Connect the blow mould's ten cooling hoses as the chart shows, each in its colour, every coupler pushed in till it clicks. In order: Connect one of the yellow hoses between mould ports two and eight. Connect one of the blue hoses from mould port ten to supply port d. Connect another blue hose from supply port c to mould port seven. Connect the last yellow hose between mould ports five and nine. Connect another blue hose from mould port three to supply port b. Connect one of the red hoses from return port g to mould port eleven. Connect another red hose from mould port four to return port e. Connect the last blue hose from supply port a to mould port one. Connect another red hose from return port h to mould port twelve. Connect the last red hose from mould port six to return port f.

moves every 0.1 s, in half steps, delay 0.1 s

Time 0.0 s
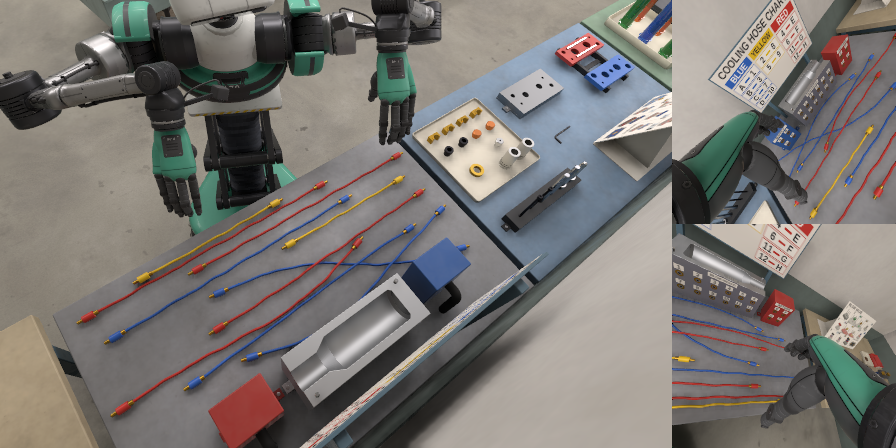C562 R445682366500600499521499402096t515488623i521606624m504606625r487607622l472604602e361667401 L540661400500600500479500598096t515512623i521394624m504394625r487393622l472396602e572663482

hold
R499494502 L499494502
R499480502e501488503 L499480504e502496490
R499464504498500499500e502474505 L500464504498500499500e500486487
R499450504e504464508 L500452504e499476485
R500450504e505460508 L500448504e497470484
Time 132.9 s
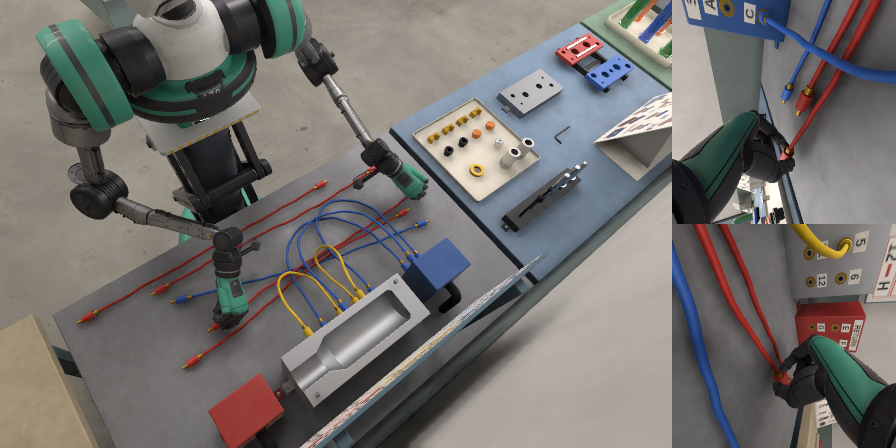C562 R455756313450574456567500425005t515532624i516559625m507544569r490540561l479540555e381719379 L589757419554575539441500580004t514468624i516440626m506456569r490460561l479460555e509712493

R465456549504508501500t501507498i501492498m500500497r500501497l500500498 L467452543504496501500t502491498i502510497m500500497l500500498
R453464564508510507500t501509497i502491497m500500497l500501498 L456460561511496506500t501489497i502512496m500500497r500499497l500500498
R445470574514508514500t501511497i502489497m500500497 L450470571517498513500t501487496i502514495m500500497l500499498
R440478580523506519500t500512497i502487496r500501499l500501499 L447478574523498517500t500485495i502515494m500500497
R440482580530504524500t500514496i502486495m500501498l500501499 L449484575528500521500t501483495i503516494m500499498r499499499
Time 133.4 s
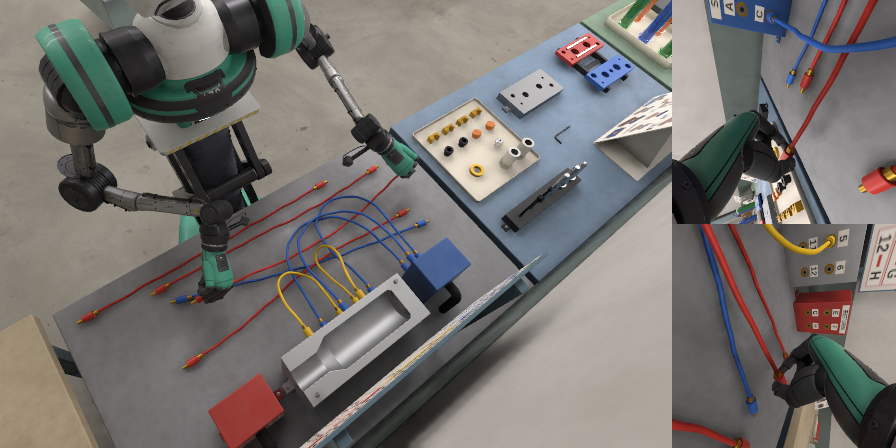C562 R444747329444574464562509422005t516532624i516560626m507544564r490541557l478541552e374719383 L578747432549574546440490579005t516468624i516440626m506456564r490459557l479460552e506707505

R440486576531502524500t500515495i503483493r500501499 L450486573532502523500t500482494i503518493l500499499
R445486569530500524500t501517495i503482493r499501499 L449488564532504523500t501482494r499499499e507468533
R452488548526492522500e490502533 L451490541529510519500r500498499
R464490523521482518500t501517494r500502499e492502538 L455490513522518515500
R475492493512474513500t501514495i502485494e487496525 L460492481516526508500
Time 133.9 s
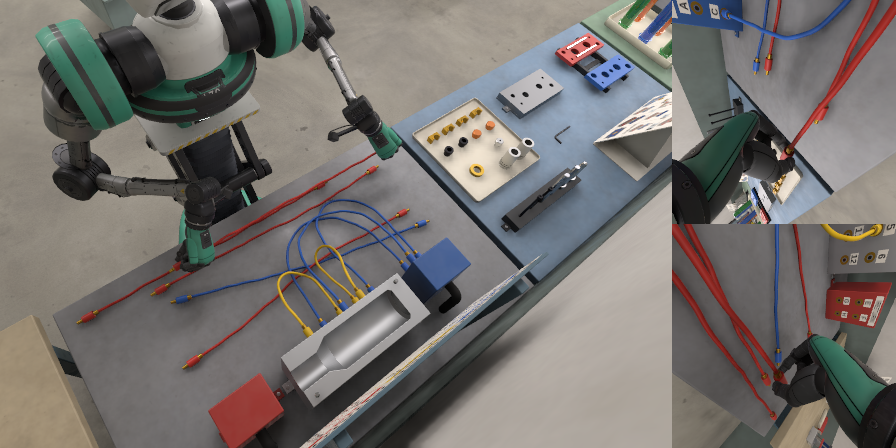C562 R429743346430569479560539430005t516532624i517559626m507545563r490542556l478542551e369719391 L564743448539568562449461576005t515467624i516440626m506455563r490457556l478459551e505699515

R483494470507466509500t500509497i501491497e474488497 L463494456511534504500
R487494461506462507500t500507498i500492497 L465492444509538503500t500487496i502513496
R486494458504462506500t500508498 L466492443507538505500t501486496i503515495
R488490457504462501500t500510497i501489496 L465490440505536504500t501484495i503517494
R491484456501464496500t500512497i502487496 L463484437503536503500t501482494i503519493
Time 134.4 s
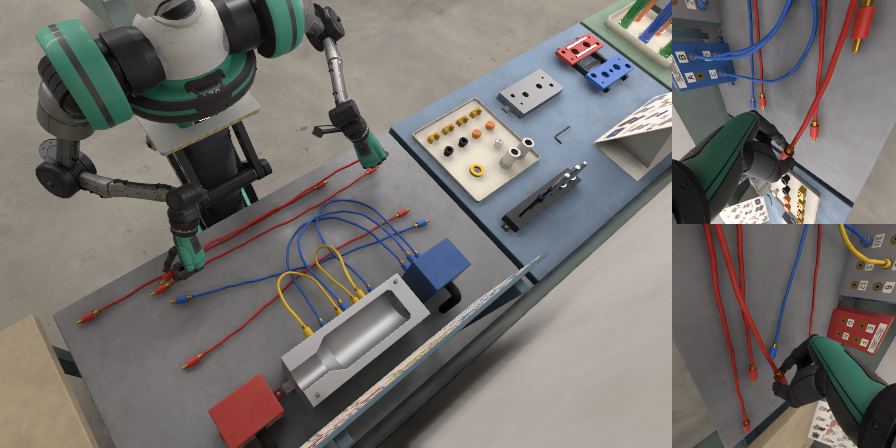C562 R425742337435565461575548454006t516532624i516560625m507545563r490543556l478542551e362716390 L555741435555565553476452584005t515467624i516440626m506455563r490457556l478459551e512697513

R495476456498466489500t501514496i503486495 L460476430499534502500
R500468453497470480500t501512497i502487496 L456470422497532501500
R503464452496472475500t501513496i503485495 L457464416496530500500
R504462450497472473500t501515495i502484494 L455462413495528502500
R504462450495470473500t501516494i503482493 L455462413495528502500
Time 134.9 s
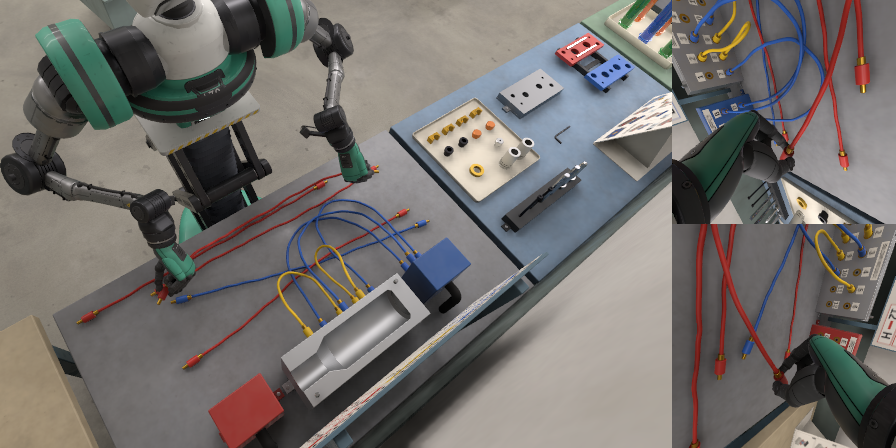C562 R426734324458572444591535477005t516532624i516560626m507545563r490543556l478542551e349707385 L545734414568565534502452588005t514467624i515440626m506455563r490457556l478459551e519701502

R504462450495472473500 L455462413495530502500
R504462450495472473500 L457462416496530500500
R504464450497472473500t501516495 L457462416493528502500e500526419
R505466453497472473500 L457464414493528502500e496522419
R508472456496472475500 L456470411492528504500t501488496i502513495
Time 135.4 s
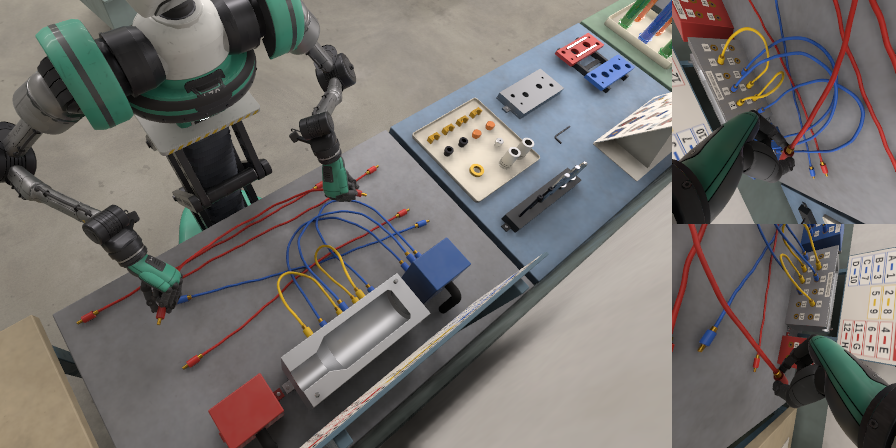C562 R428724311492576435599511501005t515532624i517559626m507545563r490543556l478542551e339697383 L534724390573567513525456586005t514467624i515440626m506455563r490457556l478459551e522709481

R518482464498474482500t501515496i501484494 L455480409492528505500t502486496i503515495
R526494476500478489500t502516495i502482493 L456494407488526508500t502484495i503517494
R535504485500478494500t502514496i502485495 L457502403485524512500t502482494i503518493
R540510491499480497500t501512496i502487495e511492459 L458508401483524513500
R541512494500480500500t501510497i502489496e515494459 L456512400482524515500
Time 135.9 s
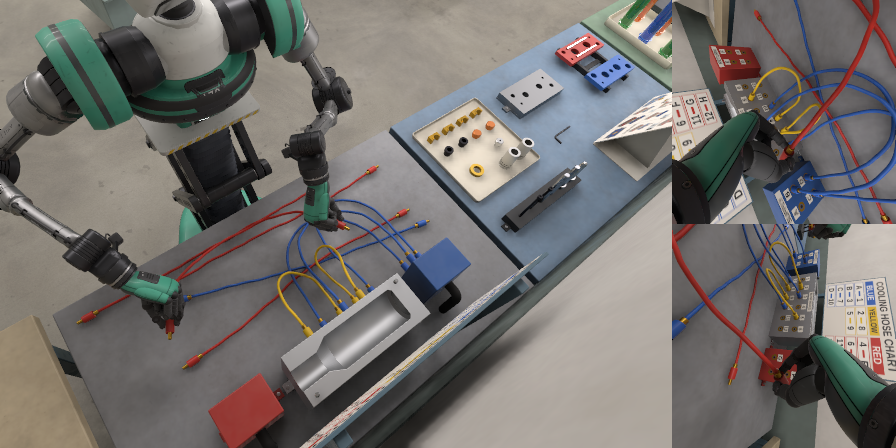C562 R436722303516574435597500523005t515532624i516559625m507545563r490543556l478542551e336690375 L522721364569571489547466581005t515467624i516440626m506455563r490457556l478459551e520712462

R541512494500480500500t501512496i502487495 L455514402482526515500
R539512493500480500500t501515496i502485495 L455512402482526515500
R539512493501480498500t502517495i503484494 L458512401482524515500
R539512493501478498500t502517494i503483494 L458512401482524515500
R540512491500478500500 L459514402482524515500
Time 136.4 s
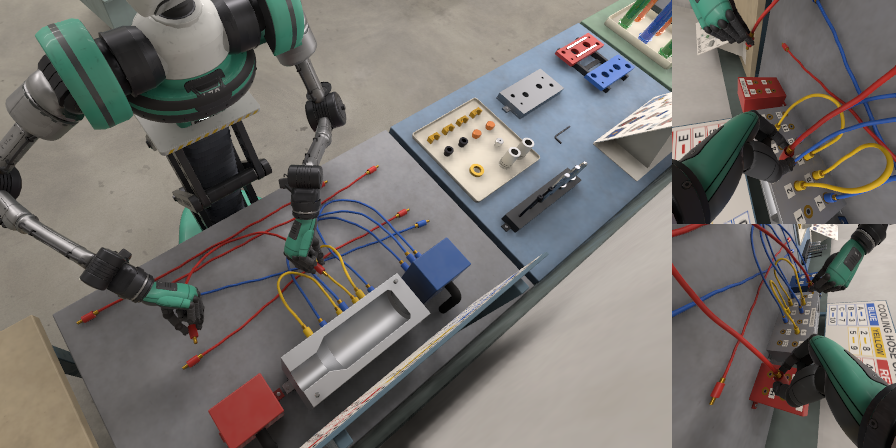C562 R447725302527574439592500540005t515532624i516559625m507545563r490543556l478542551e341688365 L510724337555575465567485572005t514467624i516440626m506455563r490457556l478459551e516712448

R541518487500480500500 L462520407483522513500e503480452
R543524482500482500500 L467528417485520512500e522468457
R546540468501484498500 L482546438490514509500e515478471
R549554454501486498500 L498564459493508506500e497494484
R550566446500488500500 L505580474e487504495
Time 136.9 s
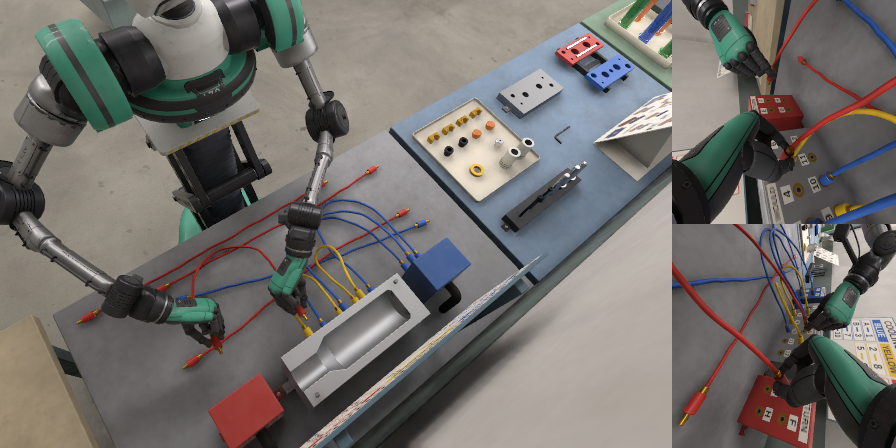C562 R459733296537574444584500555005t515532624i516559625m507545563r490543556l478542551e352694357 L501732315542575448579498561005t514467624i516441626m506455563r490457556l478459551e516706435

R549568443500490500500 L510582485497500503500
R541562453500494500500 L513576488
R529552462500496500500 L516572491
R518534475 L515564495
R510522485 L514562497
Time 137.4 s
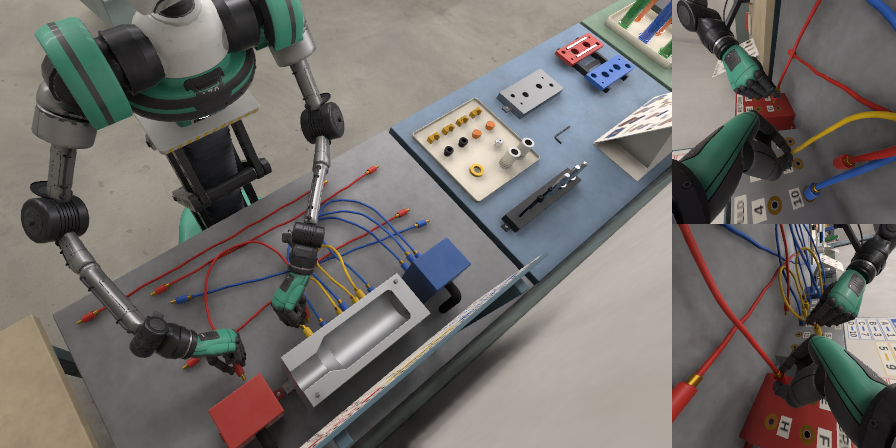C562 R469747285541574447579500561005t515532624i516559626m507545563r490543556l478542551e373702352 L503744310541572444580502560000t515461622i517448623m506455563r490457556l478459551e513706433

R505514487
R503504492502500501500t501514496i502485494 L503504492502500501500
hold
Rt502514496
Ri502486495
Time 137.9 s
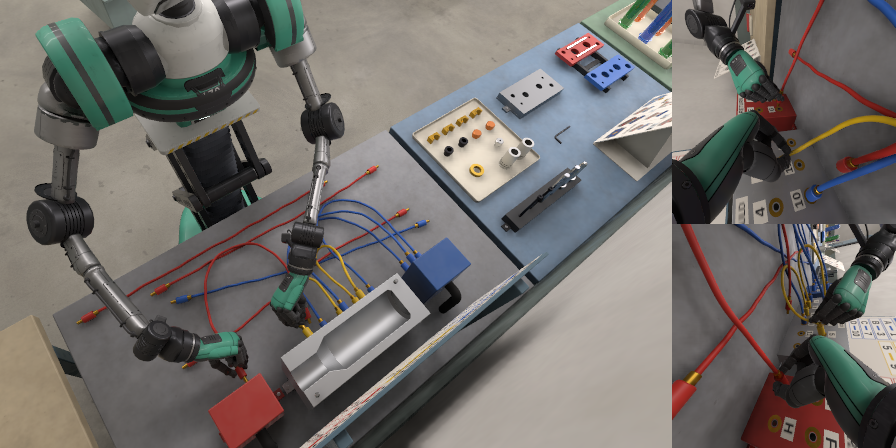C562 R470749284541574447579499561005t515532624i516559625m507545563r490543556l478542551e375702351 L502743310540572443580502560000t511460622i517449623m506455563r490457556l478459551e513707433

hold
Rt502512496i502489496 L509514493
Rt501508498i501493498
R502506494 L508504495t505495499i501504499m500500502r500501502l500501501
R503508492 L508492501t504505501i499492501m500501503r500501504l501501503
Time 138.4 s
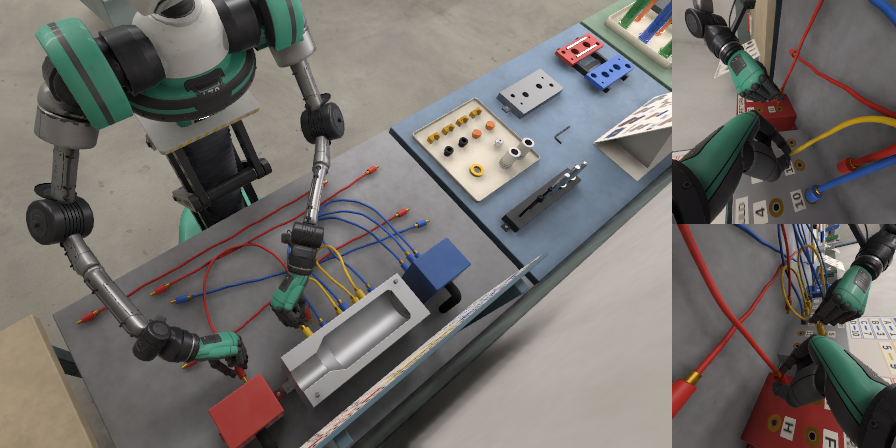C562 R470749284541574447579500561006t516532624i516560625m507545563r490543556l478542551e375702351 L502743310540572443580502560000t511460622i517449623m506455563r490457556l478459551e513707432

R503508492r499500500 L507470509t504512503i498485503m500501509r500503507l501502507
R502506494500502500500 L509452516502498501500t503513503i497482503m500501506r500502508l500501505
L510448531504498500500t500513502i498486502m500500503l500501503
L507452543506500500500t500505500i499495500m500500502r500500502l500500502
L505468544506500500500t500501500i500500499m500500502r500500501
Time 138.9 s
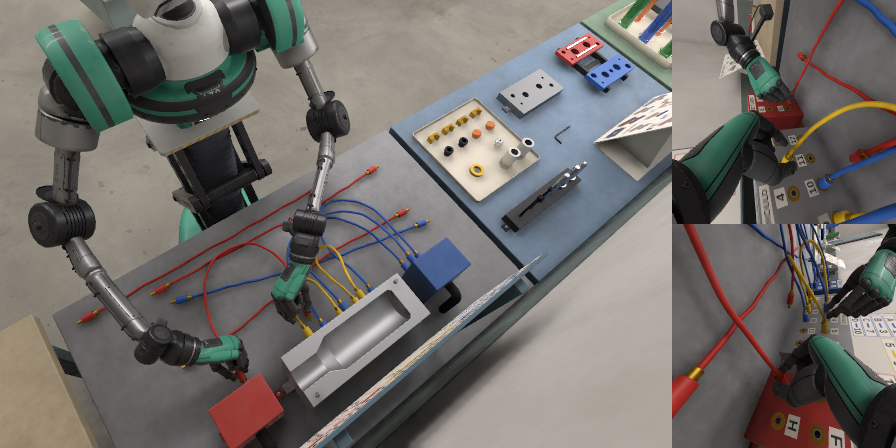C562 R471750282540575447580499560006t515531624i516560625m507545563r489543556l478541551e376703351 L503733315541573445580501560016t515475625i515431626m506456570r490460565l478461557e517706435

L505484534i500502500r500500501l500500502
L504496518t500499500m500500502
L502500505502498501500
Lm500500502
R500500500 L500500500
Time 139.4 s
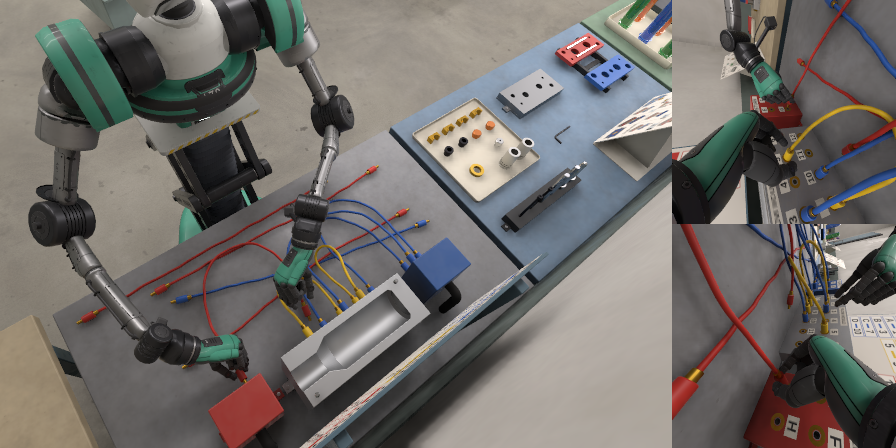C562 R470750283540574447580500560006t515531624i516560625m507545563r489543556l478541551e376703351 L504730320540575447580500561015t515474624i515432626m507456573r490460566l478461559e520707440

hold
hold
L499500502
L499502502
hold
L501500503
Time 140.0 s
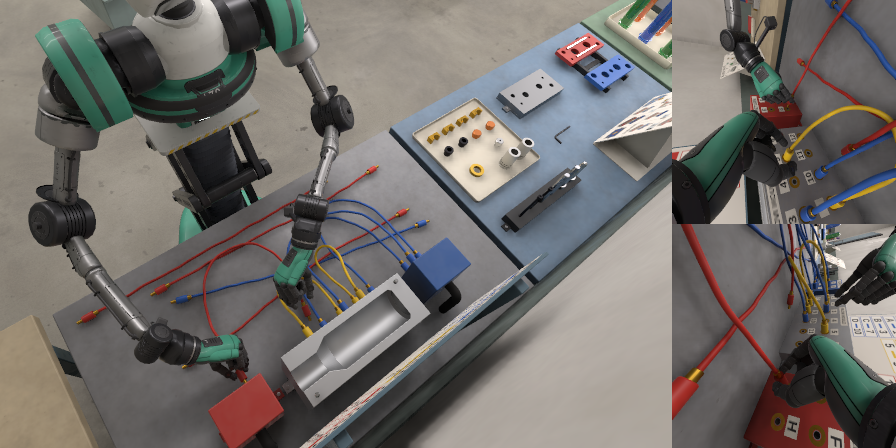C562 R470750283540574447580500560006t515531624i516560625m507545563r489543556l478541551e376703351 L504730321541575447579500561015t515474624i515432626m507456574r490460566l478461559e520707440

hold
hold
R505498498503500503500
R509496493508500507500
R513496488
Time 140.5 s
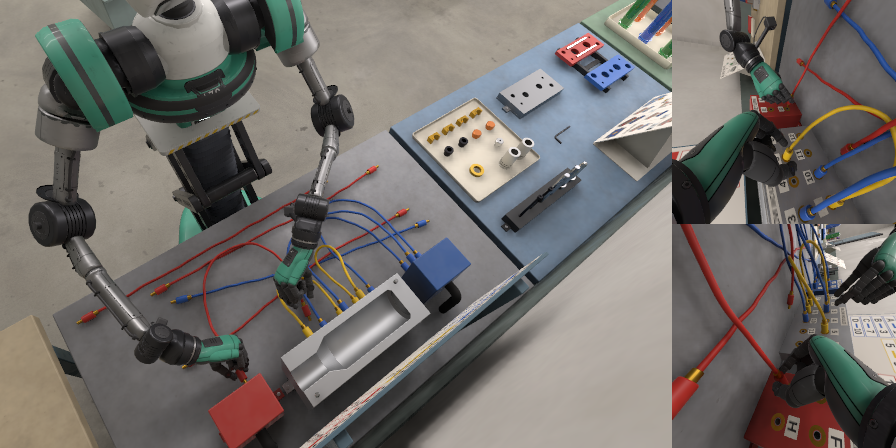C562 R471750283540575448580500560006t515531624i516560625m507545563r489543556l478541551e377702351 L504730321541575447579500561015t515474624i515432626m507456574r490460566l478461559e520707440

R510498489
R507496492
R505494493
hold
R501498496500500500500t500509497i502490497
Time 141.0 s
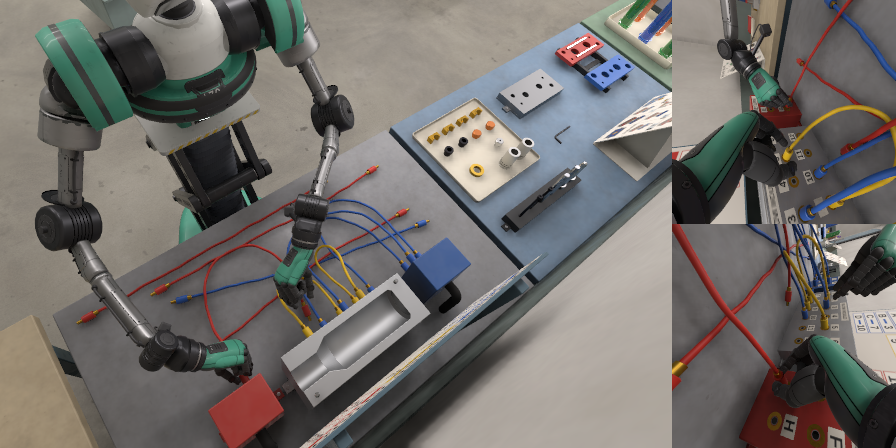C562 R473749280538578450580500560006t516531624i516560625m507545563r489543556l478541551e381701348 L504730321541575447579500561015t515474624i515432626m507456574r490460566l478461559e520707440

Rt500511497i502488496
Rt500513496i502487495
Rt500518494i502482493m500500501
Rt502529488i505473487r500499501
R501498496t503534484i507467483
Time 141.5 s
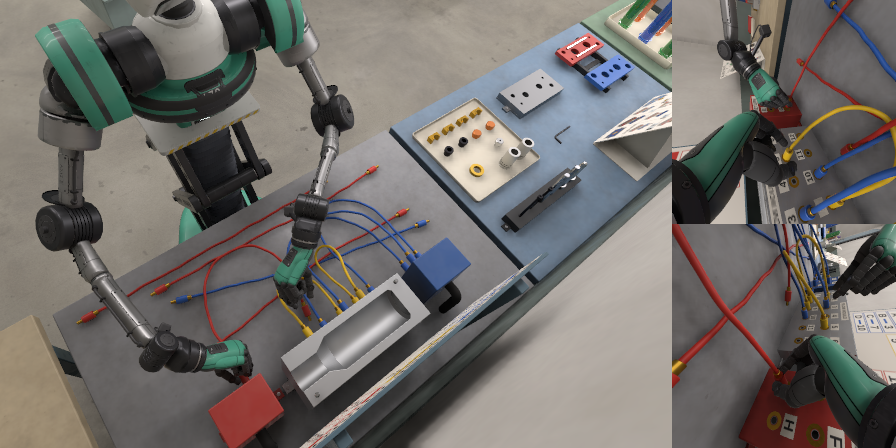C562 R473749280538578450580500560005t516532624i516559625m507545563r489543556l478541551e381701348 L504730321541575447579500561015t515474624i515432626m507456574r490460566l478461559e520707440

R505498493t503534484
R507498488i507467482r500501499
R508496484m500500499
R509496482
R510494478
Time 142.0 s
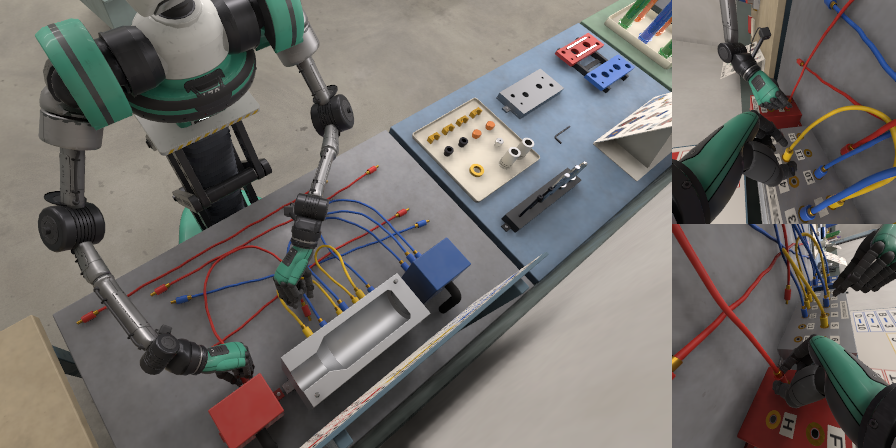C562 R474749279538578450580500561004t516533624i516559625m507545563r490543556l478541551e383701348 L504730321541575447579500561015t515474624i515432626m507456574r490460566l478461559e520707440

R511494476
R511496476
R509496482 L501502496
R509494482
hold
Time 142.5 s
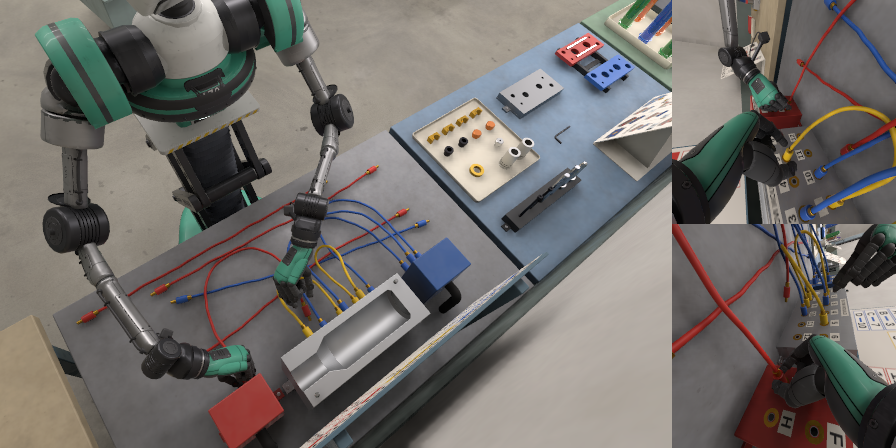C562 R475749278538579451579500561004t518533624i516559625m507545562r490543556l478541551e386700346 L504730321541575447579500561015t515474624i515432626m507456574r490460566l478461559e520707440

R504496489
R501498496
R499500502
R498500506
hold
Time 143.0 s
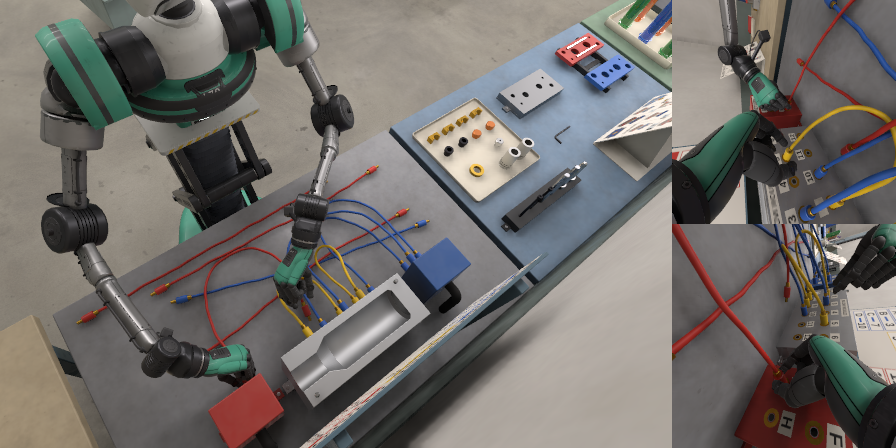C562 R475749278538578450580500561004t517533624i516559625m507545562r490543556l478541551e384701347 L504730321541575447579500561015t515474624i515432626m507456574r490460566l478461559e520707440

Rt503530486i506469484
Rt503527489i505472487
Rt502519493i504480492m500500499r500500499l500501499
Rt501513496i502486495
Rt500504499i500495499m499500500l501500500
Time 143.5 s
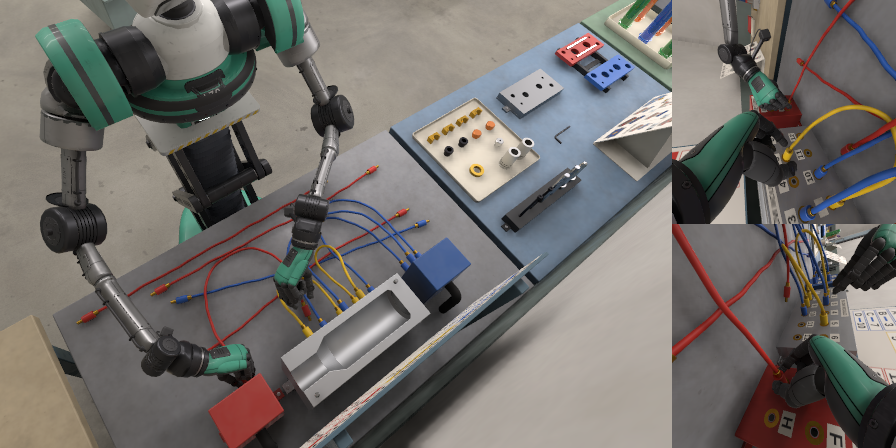C562 R475749278538578450580500560005t517533624i518559626m507545562r490543555l478542551e384701347 L504730321541575447579500561015t515474624i515432626m507456574r490460566l478461559e520707440

Rt499500500i498500500m500500501r500500501l500499501
Rt500499500i499501500
Rt500499499i499501499
Rt500499499i499502499
Rt500496500i499506500m500499502r500499501l501500501
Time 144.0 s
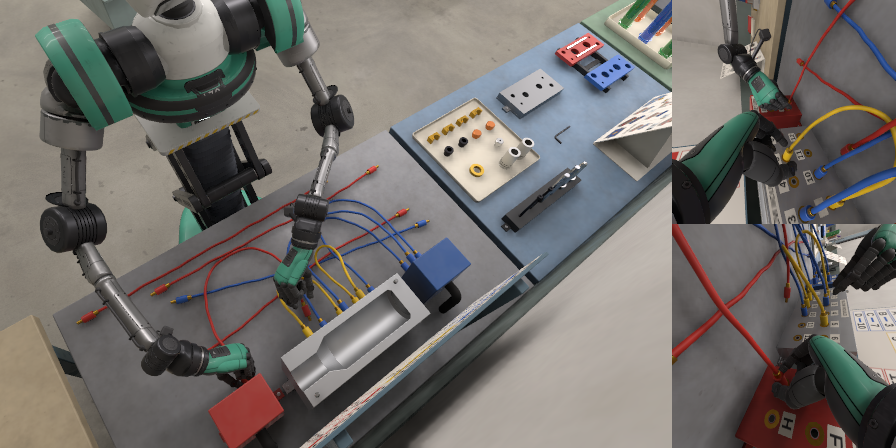C562 R475749278538578450580500560009t516530624i516561625m507545563r490543556l477541551e384701347 L504730321541575447579500561015t515474624i515432626m507456574r490460566l478461559e520707440

Rt500495500m500501504r500498503l500500503
Rt500497500m499500505r500499503l501498505
Rt499499501m500497506r500499506l501499503
R499498502m499498506r500499505l501498504
R496494505r500500504l501499503 L508498507
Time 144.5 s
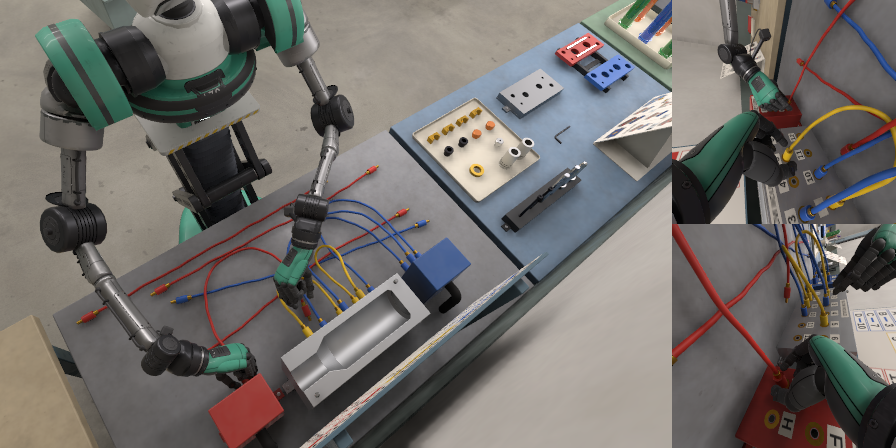C562 R475749278538578450580500560015t515525624i515567626m507543569r490541561l478540556e384701347 L504730321541575447579500561015t515474624i515432626m507456574r490460566l478461559e520707440

R491488512m500501504r500500502 L519498513
R485478522r500500502l500500502 L535498526
R484468532 L551498536
R492462544504502501500 L564498547
R508458554506502500500 L572498552
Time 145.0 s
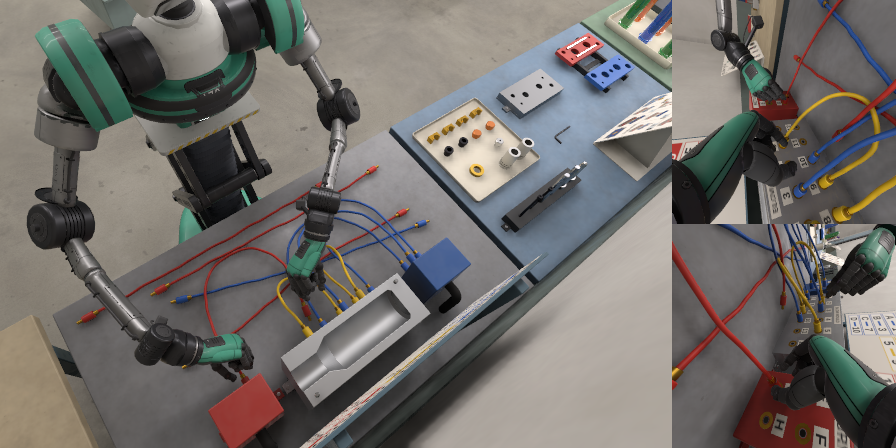C562 R472744284538578450580500560015t515526625i515567626m507543574r490541565l478539559e377701349 L512730327541575447579500561015t515474624i515432626m507456574r490460566l478461559e524706446

R528454564508504501500 L577500558
R545454570508506501500 L580500560
R557456572511506500500 L575500557e527482561
R561460572511506500500 L567500550
R568470570513508500500 L550500538
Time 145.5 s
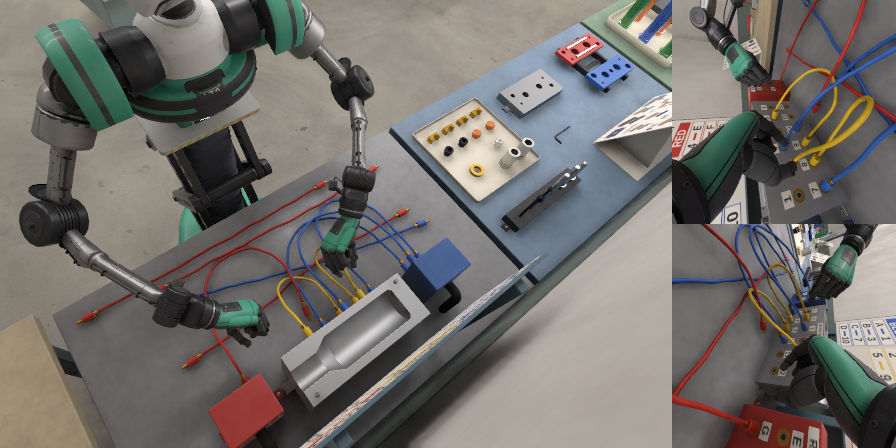C562 R481733301535582454583496556015t515526625i515567626m507543574r490541565l478539559e374701350 L532730342540575447579500561015t515474624i515432626m507456574r490460566l478461559e533702462

R574482566513508500500 L533502525
R578492559513508500500 L515502512
R576502554511506500500
R562518544508506501500
R545532534506504500500
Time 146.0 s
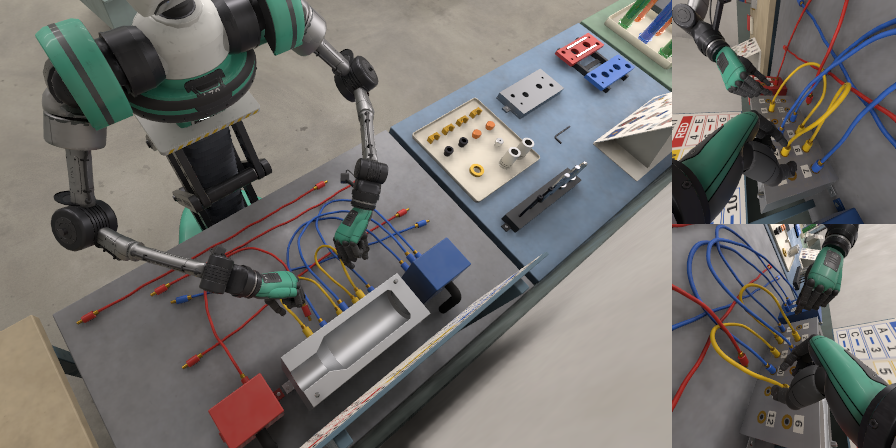C562 R500731318532587461586491550015t515526625i515567626m507543574r490541565l478539559e387704351 L538730347540575447579500561015t515474624i515432626m507456574r490460566l478461559e535699468

R525546518 L500498500
R510552508
R503544503
R499530502500500500500 L500500500
hold
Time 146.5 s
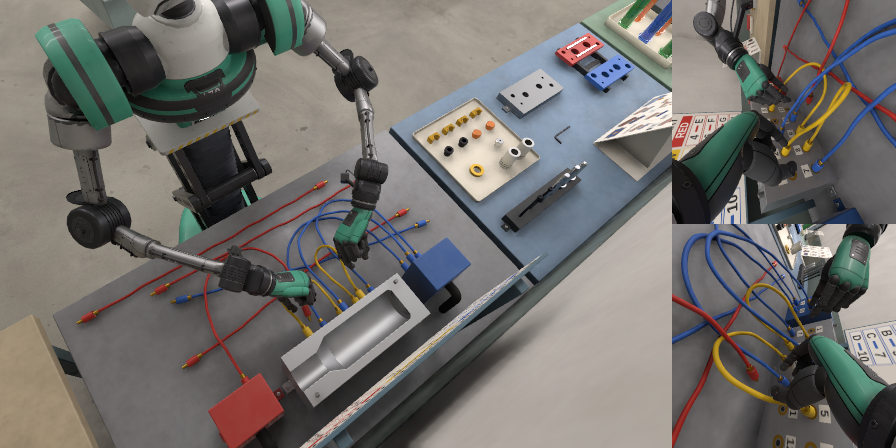C562 R505742321531587462587490549015t515526625i515567626m507543574r490541565l478539559e392708354 L538730347540575447579500561015t515474624i515432626m507456574r490460566l478461559e535699468

R500504500
R500500500 L500500500500502500500
hold
Rt501500499
hold
R498508495
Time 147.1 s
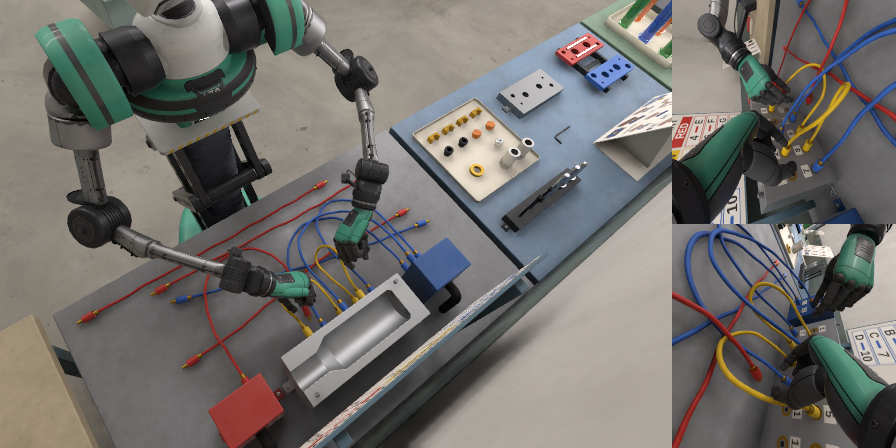C562 R505743321531587463587490548014t515526625i515567626m507543574r490541565l478539559e392708355 L538730347540575447580500560015t515474624i515433626m507456574r490460566l478461559e535699468

R493518489
R492528486
R494532487
R496536492t501499501
R499536497
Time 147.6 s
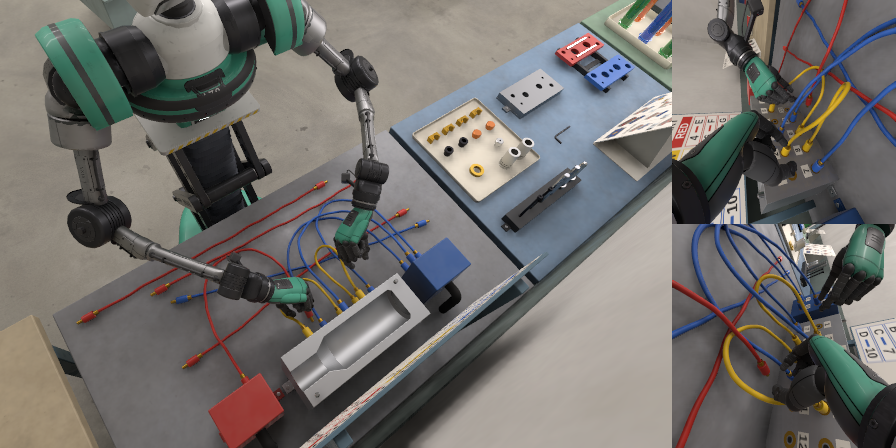C562 R504748319531587462587490548013t514527623i515567626m507543574r490541565l478539559e392708355 L538730347540575447580500560015t515474624i515433626m507456574r490460566l478461559e535699468

R504530501t502498501
R509522505
R515514510
R518508515t503498501
R515506516t503498501
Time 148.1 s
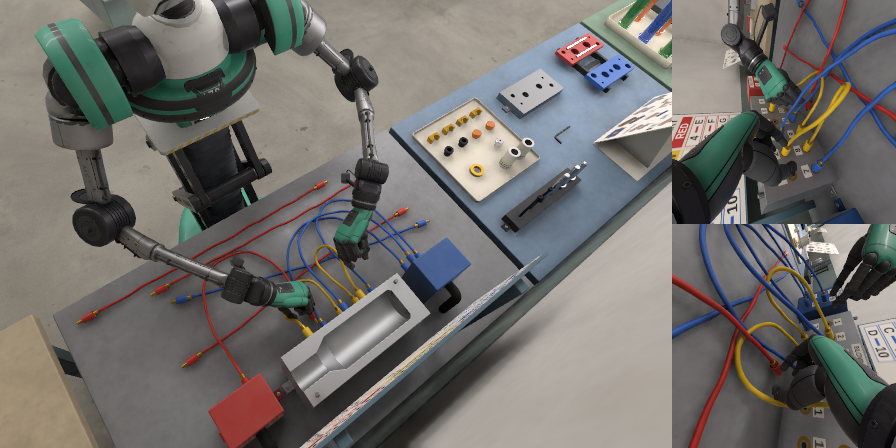C562 R506754319531587462587490548013t514527624i515566626m507543574r490541565l478539559e394709356 L538730347540575447580500560015t515474624i515433626m507456574r490460566l478461559e535699468

R512502513i500502500
R509502510t500499500i500504500
hold
Rt499500500i500506501
R502500505t499501499i500507501
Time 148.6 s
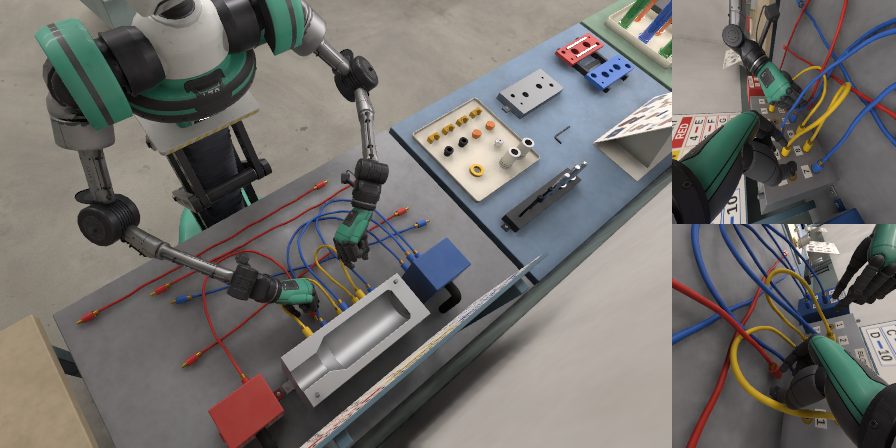C562 R508755321530587462587490548014t517525625i515564624m507544574r490541565l478539559e396710357 L538730347540575447580500560015t515474624i515432626m507456574r490460566l478461559e535699468

Rt499501499i500507501
R505502508498496499500t499501499i500507501
R509502510496494499500i500507501
R512504513496492499500t499501500i500508502
R516506514496490500500t499501500
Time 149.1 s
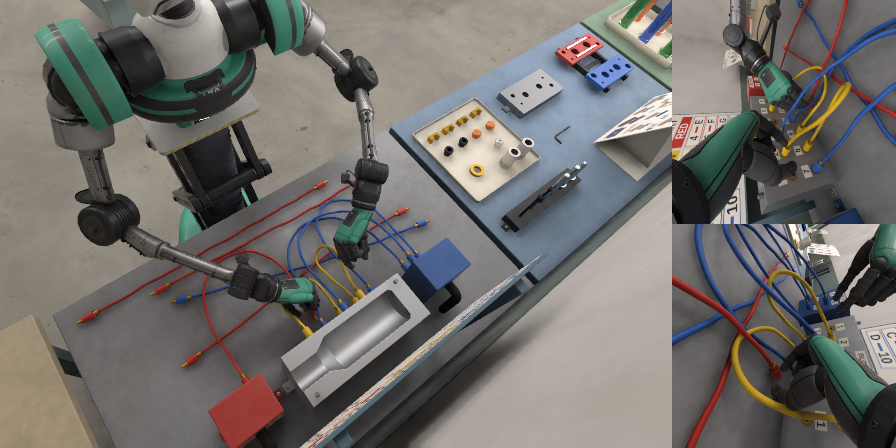C562 R508755322532587461586491550014t516526624i515565625m507544574r490541565l478539559e396710357 L538730347540575447580500560015t515474624i515432626m507456574r490460566l478461559e535699468

R514510514496492500500
R508516512i500508501
R504518508
R502516507
R502510505
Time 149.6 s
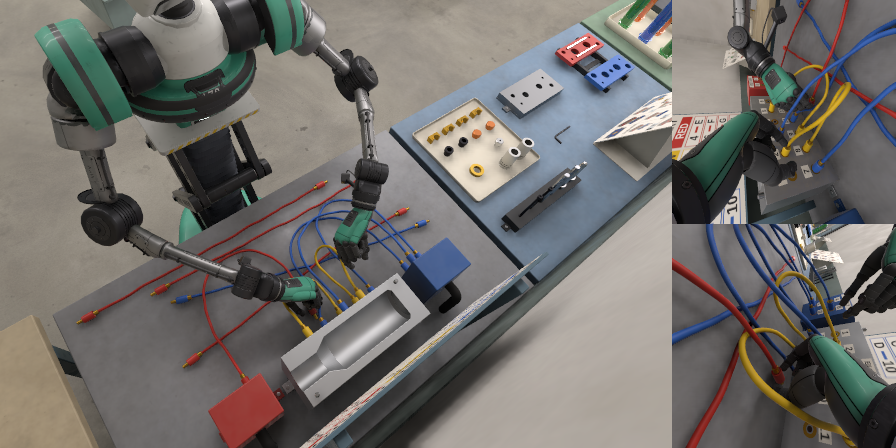C562 R510757323534586461584492553014t515527624i515567626m507544574r490541565l478539559e398710358 L538730347540575447580500560015t515474624i515433626m507456574r490460566l478461559e535699468

hold
hold
hold
hold
hold
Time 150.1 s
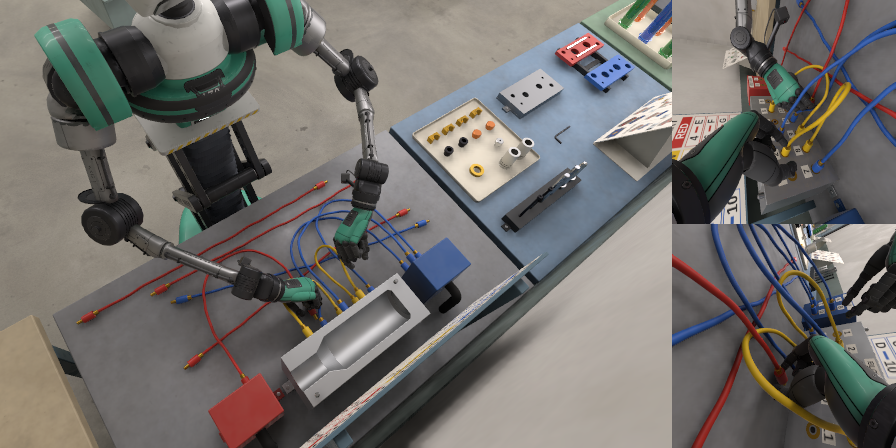C562 R510758323534585461584491553014t515527624i515568626m507544574r490541565l478539559e398710358 L538730347540575447580500560015t515474624i515433626m507456574r490460566l478461559e535699468

hold
hold
hold
Ri501506500
hold
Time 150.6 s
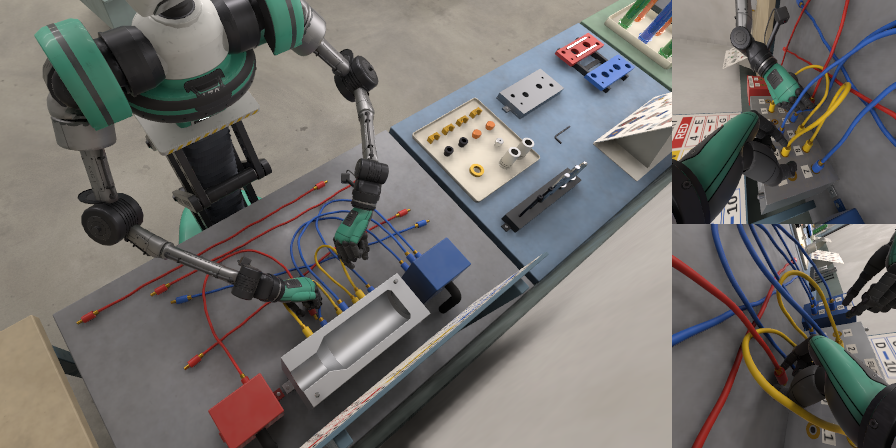C562 R510758323534585461584491553014t515527624i515568626m507544574r490541565l478539559e398710358 L538730347540575447580500560015t515474624i515432626m507456574r490460566l478461559e535699468

hold
hold
Ri500506501
hold
hold
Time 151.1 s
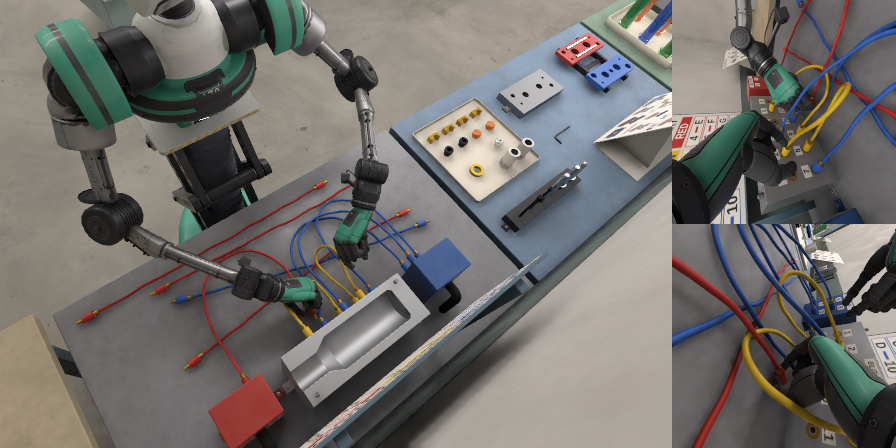C562 R510758323534585461584491553014t515527624i515568625m507544574r490541565l478539559e398710358 L538730347540575447580500560015t515474624i515432626m507456574r490460566l478461559e535699468

hold
Ri500506501
Ri500506502
Ri500505502
hold
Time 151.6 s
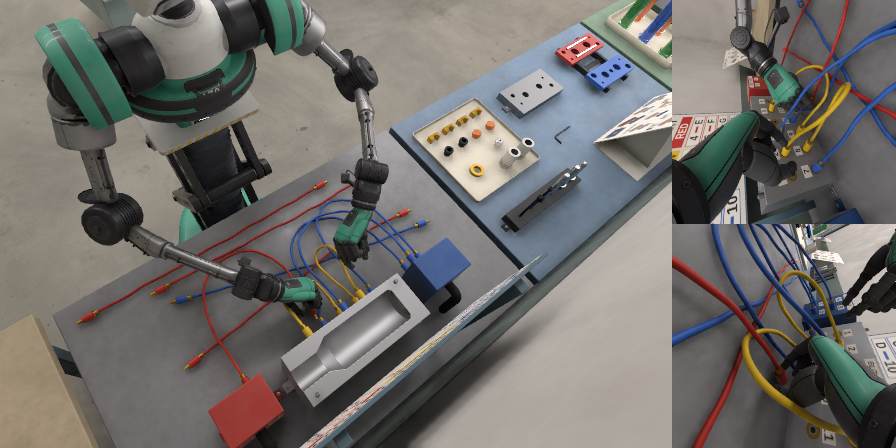C562 R510758323534585461584491553014t515527624i515568625m507544574r490541565l478539559e398710358 L538730347540575447580500560015t515474624i515433626m507456574r490460566l478461559e535699468

hold
hold
hold
hold
Ri500504500
hold
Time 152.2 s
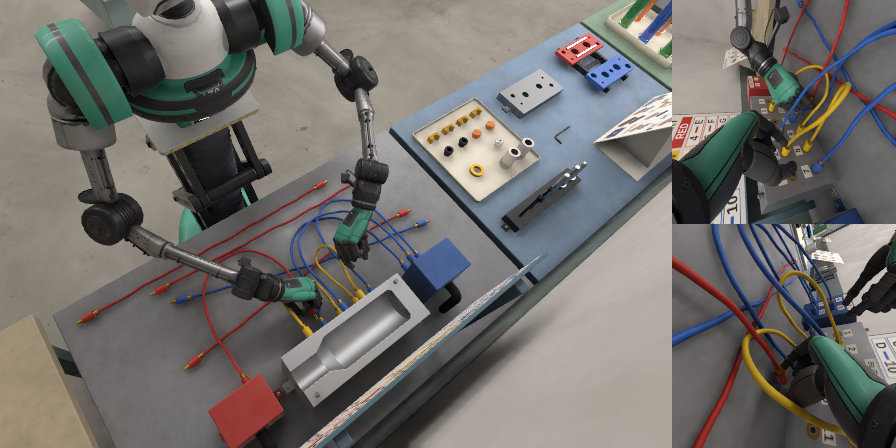C562 R510758323534585461584491553014t515527624i515568626m507544574r490541565l478539559e398710358 L538730347540575447580500560015t515474624i515433626m507456574r490460566l478461559e535699468

Ri501504499
Ri501505500
hold
hold
Rt500503500i500501501
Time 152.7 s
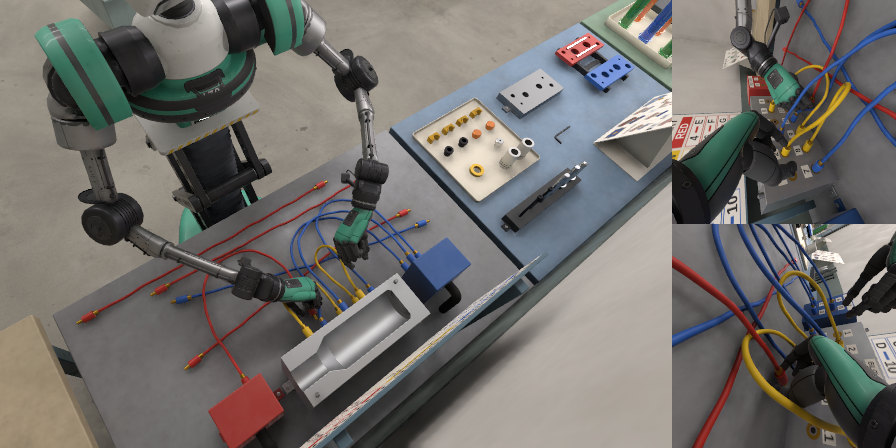C562 R510758323534585461584491553014t515527624i515567625m507544574r490541565l478539559e398710358 L538730347540575447580500560015t515474624i515432626m507456574r490460566l478461559e535699468

R500502504t500504500i499498500
Ri500497500
Rt500504500i500497500
Ri500498501
R501502503t500499500i500503501
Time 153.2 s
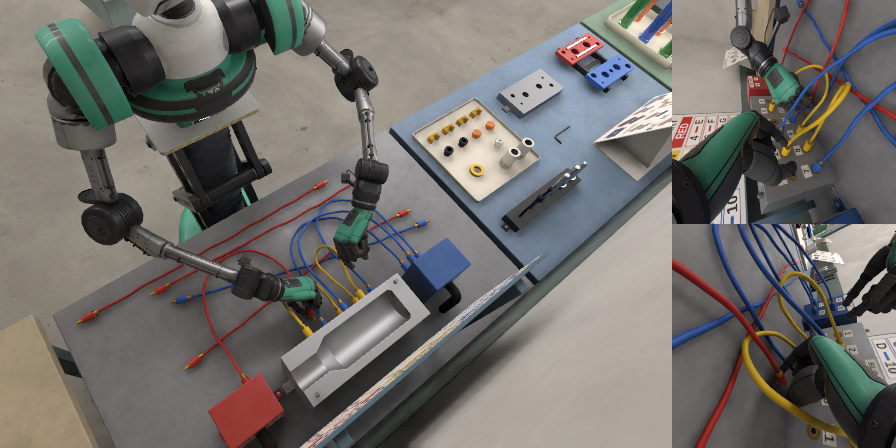C562 R510759324534586461584491554007t515530624i515562625m507544574r490541565l478539559e397710358 L538730347540575447580500560015t515474624i515432626m507456574r490460566l478461559e535699468

Rt501507499i501495499m500500499l501500499
Rt501515496i502488496m500500497r500500497l501500497
Rt502519494i503484494
R496498499t502519494m500500497r500500497
R489496494m500500497r500500497l501501497
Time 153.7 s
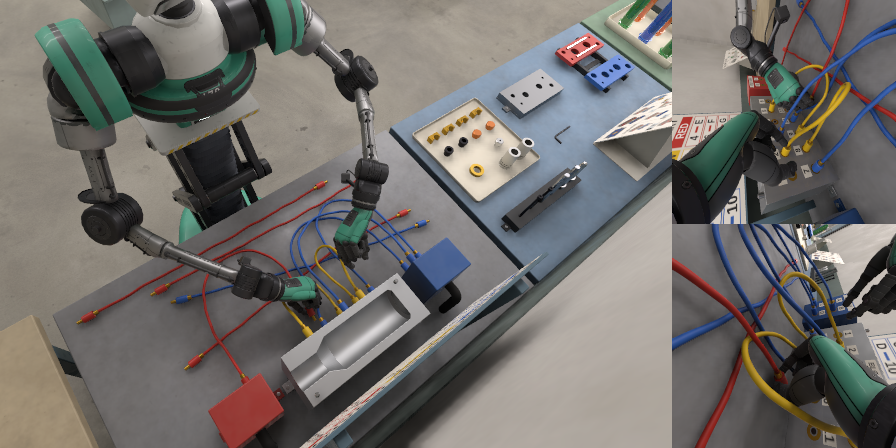C562 R510759324534586461584492554005t515532624i516559625m507544572r490541563l479539557e397710358 L538730347540575447580500560015t515474624i515432626m507456574r490460566l478461559e535699468

R481490489500498500500m500500497
R478480485498498499500i502484494m500500497r500500497
R480464486495498496500m500500497r500501497l500500498
R486448493492496493500
R491434497488496491500m500500497r500501497l500500498
